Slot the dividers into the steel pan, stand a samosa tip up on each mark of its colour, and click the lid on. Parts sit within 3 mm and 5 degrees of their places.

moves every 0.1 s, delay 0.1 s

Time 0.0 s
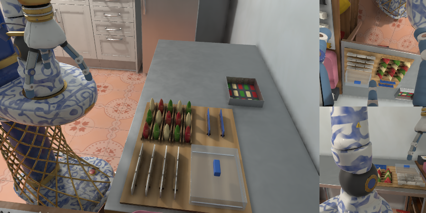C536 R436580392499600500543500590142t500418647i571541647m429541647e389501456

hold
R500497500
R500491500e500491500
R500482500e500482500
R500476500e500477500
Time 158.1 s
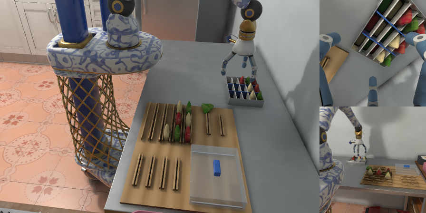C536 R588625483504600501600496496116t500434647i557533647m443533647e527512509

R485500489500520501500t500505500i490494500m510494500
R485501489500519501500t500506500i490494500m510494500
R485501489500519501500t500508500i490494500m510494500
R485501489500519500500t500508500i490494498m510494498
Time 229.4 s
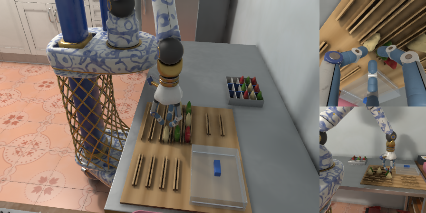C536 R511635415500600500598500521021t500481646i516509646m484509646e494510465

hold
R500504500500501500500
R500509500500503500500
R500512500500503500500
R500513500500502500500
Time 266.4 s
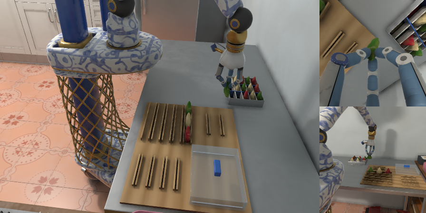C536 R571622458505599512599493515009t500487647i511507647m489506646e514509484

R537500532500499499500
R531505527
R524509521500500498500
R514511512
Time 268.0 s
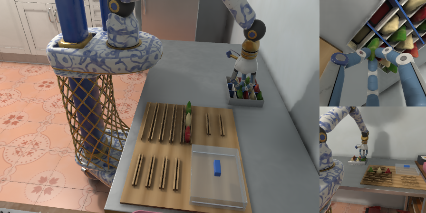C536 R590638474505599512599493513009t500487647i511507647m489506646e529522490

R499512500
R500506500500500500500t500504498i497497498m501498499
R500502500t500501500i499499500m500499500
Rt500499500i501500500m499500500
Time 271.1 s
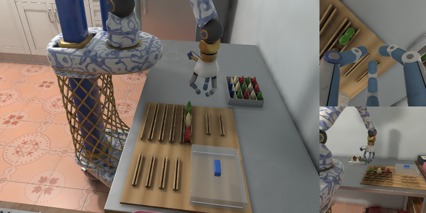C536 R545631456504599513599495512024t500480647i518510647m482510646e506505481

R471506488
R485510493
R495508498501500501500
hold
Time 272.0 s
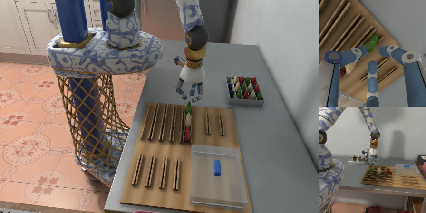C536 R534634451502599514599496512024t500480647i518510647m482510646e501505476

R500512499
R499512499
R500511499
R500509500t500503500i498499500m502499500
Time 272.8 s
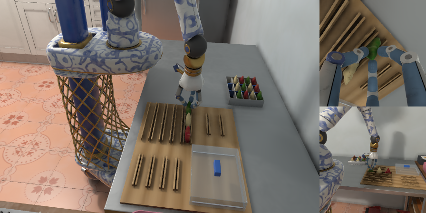C536 R534642451502599513599496512018t500484647i515509647m485508646e504509472

R500500500t500505500i496497500m504498500
Rt500500499i499500500m504498500
Rt500502499i497498498m502498499
Rt500505497i494497496m504497497
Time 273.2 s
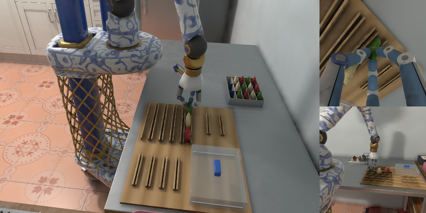C536 R534642451502599513599496512012t500487647i513507647m488507647e504509472

Rt500505498
hold
Ri496496498
hold
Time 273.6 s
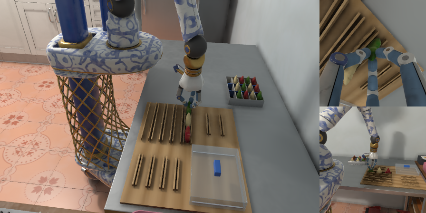C536 R534642451502599513599496512010t500487646i511507646m488506646e504509472

hold
R500498500
R500496500
R500493500
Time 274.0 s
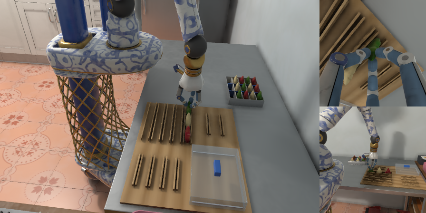C536 R534642451502599513599496512010t500487646i512507646m489506646e504509473

R500491500
R500488500
R500485500
R499480501
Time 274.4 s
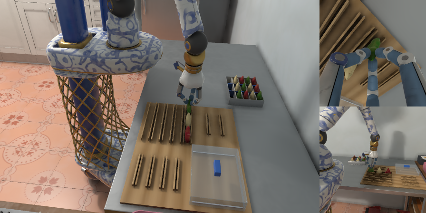C536 R534638451502599513599496512010t500487646i511507646m489506646e502507474

R500475501
R503470504i497496498
R509469509
R519478521
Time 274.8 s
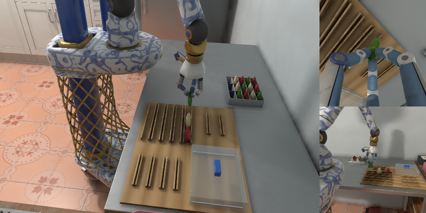C536 R534628452502599513599496512010t500487646i511507646m489506646e499501480

R530490531500499500500
R536498537500499499500
R537500538
R537500539500499498500
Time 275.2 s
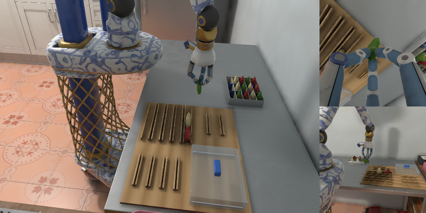C536 R545622463502599513599496513010t500487646i512507646m489506646e502498488

R537500539
R537499538
R537499538500500498500t500505498i497496498m502498499
R537500539500499498500
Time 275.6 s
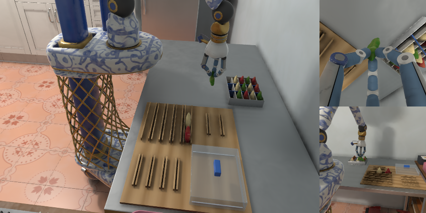C536 R561622479503599512599495514010t500487646i512506646m489506646e509500494

R536500539500499498500
R536500538
R535500537499499498500
R530504532
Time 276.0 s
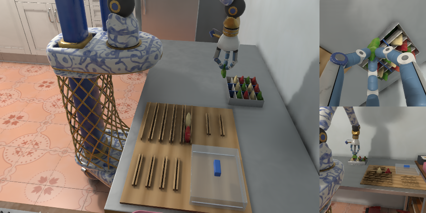C536 R576622495505599512599493515010t500488646i512506646m489506646e517503502

R524509525
R514512514
R505511505
R500507500
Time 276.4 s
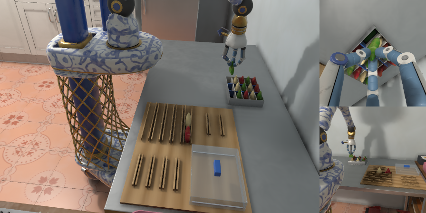C536 R587626506506599511598493516010t500488646i512506646m489506646e524508507

hold
hold
R500499500
hold
hold
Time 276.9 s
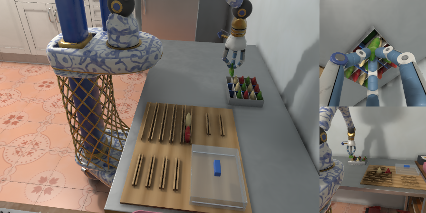C536 R587627506506599511598492516010t500488646i512506646m489506646e524509507

R500507501500501500500i498497499m501497499
R500516501500502501500
R501525501499502502500
R501530500
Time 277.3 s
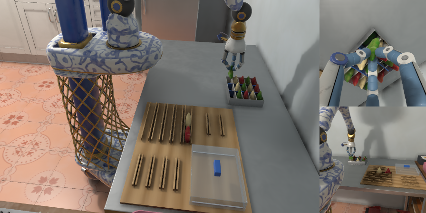C536 R587632506505599511599493514010t500488646i512507646m489506646e526510507

R500527500
R500520500
R500511500
R500506500t500503499m501498500
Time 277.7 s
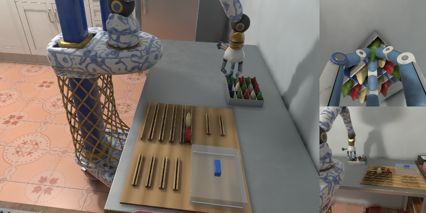C536 R587642506505599510599494514010t500488646i512507647m489506646e531517506

Rt500501500i499499500m500499500
Rt500499500i501500500m499500500
Rt500499500i501501500m499501500
Rt500498500i502501500m498501500
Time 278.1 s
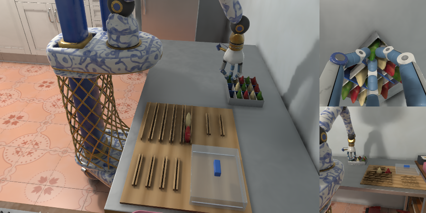C536 R587643506505599510599494514011t500486647i512507647m488506646e532518506

Rt500498500i503501500m497501500
hold
Rt500498500i501501500m499501500
hold
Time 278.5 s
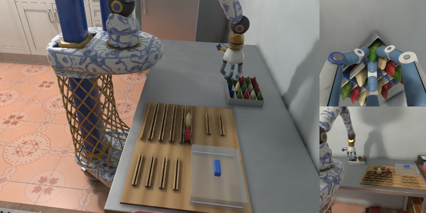C536 R587643506505599510599494514016t500484647i515508647m486507646e532518506

hold
hold
R500492500
R499483499m499501501
R495473493
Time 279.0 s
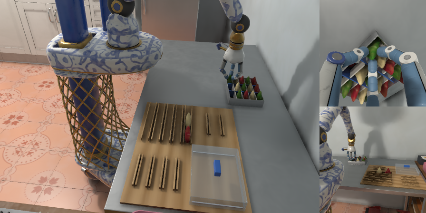C536 R587641506505599510599494514017t500483647i515509647m486508646e532517506

R491469485t500498500i502501500m498502501
R483477472t500497500i503501500m497502500
R475491460501500501500
R472499453i502501500
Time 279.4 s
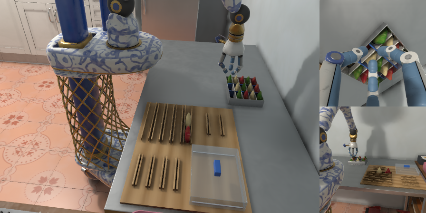C536 R582631498505599510599493514022t500481647i516509647m484510647e525510504

R471500453m499500500
R471500454500501501500
R471500453
R471500452500500501500
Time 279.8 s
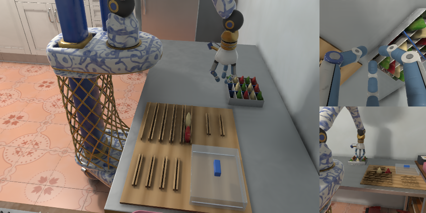C536 R569631478504599511599494513024t500480647i518510647m482510647e518507493

R471500453
R471500454500500501500
R471500454500500501500
R471500453500500501500
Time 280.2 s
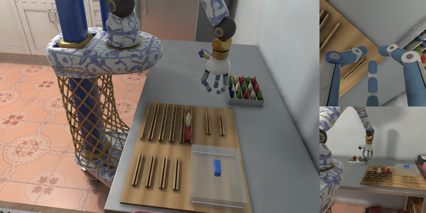C536 R557631459504599512599495513024t500480647i518510647m482510647e511507482

R471500453500500501500
R471500454e489507480
R471500454501500501500
R472499453
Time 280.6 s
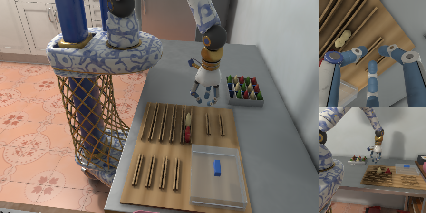C536 R545631439503599513599496513024t500480647i518510647m482510647e505509473

R472500453500500501500
R472500455
R474501459
R482506471
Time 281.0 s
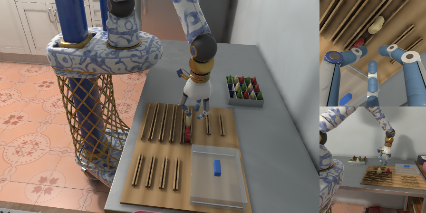C536 R533631420502599513599496513024t500480647i518510647m482510647e499514464

R491510485
R497508495
hold
hold
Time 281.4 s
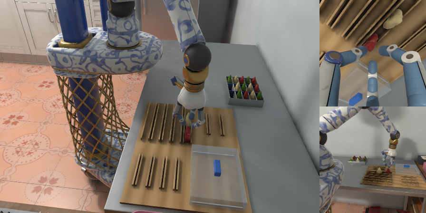C536 R529634414502599513599496513024t500480647i518510647m482510647e497518459

hold
R500505501500503501500
R499510501501506501500
R499512501501507500500
R500512500500506499500
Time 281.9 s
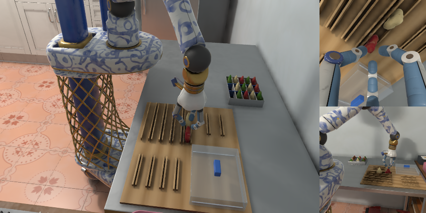C536 R529636414501599514600497509024t500480647i518510647m482510647e498520458

R500511500
R500510500t500504500i497499500m503498500
R500507500t500506500i495497500m505497500
R500504500
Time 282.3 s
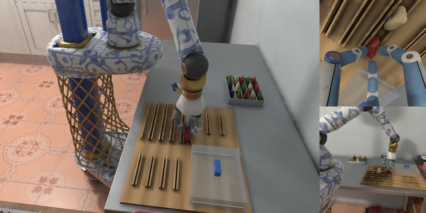C536 R529641414503599514600497503024t500481647i517510647m483510647e498522457

Rt500506500i495497500m505497500
Rt500506500i495497500m505497500
Rt500501500i495497500m501500500
Rt500503498i496498498m504498498
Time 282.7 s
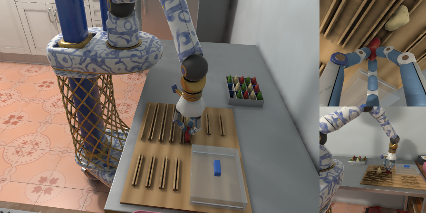C536 R529642414503599514600497504012t500487648i513507647m487507647e498523456

Rt500505497i495497496m506496496
Rt500505497i496498497m505497497
hold
Ri497497498m503497498
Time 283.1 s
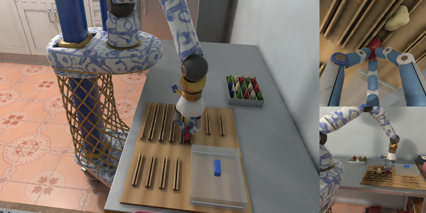C536 R529642414503599514600497504010t500487647i511507647m489507647e498523456

hold
hold
R500498500
R500496500
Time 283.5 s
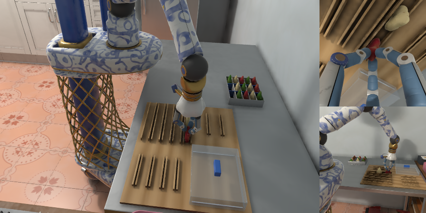C536 R529642414503599514600497504010t500488647i511507646m489507646e498523456

R500493500
R500491500
R500489500
R500486501
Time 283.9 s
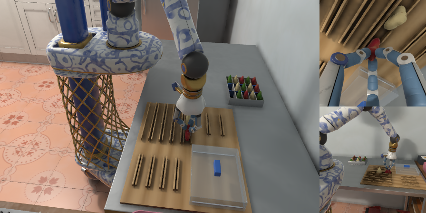C536 R529639414503599513600496504010t500488647i511507646m489507646e498521457

R500481501
R500476501i498496498
R502471503
R505469507
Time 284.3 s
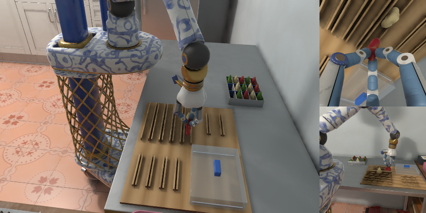C536 R529632414503599513600497504010t500488647i511507646m489506646e496517460

R514477520500499500500i497496498
R524488532
R530496540500498499500
R530499542
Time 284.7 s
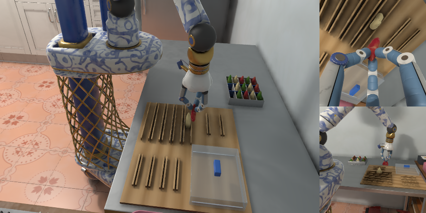C536 R535622422503599513600496505010t500488647i511506646m489506646e497510467

R530499542500498499500
R531499542500498499500
R531500542500498499500
R530500542500498499500
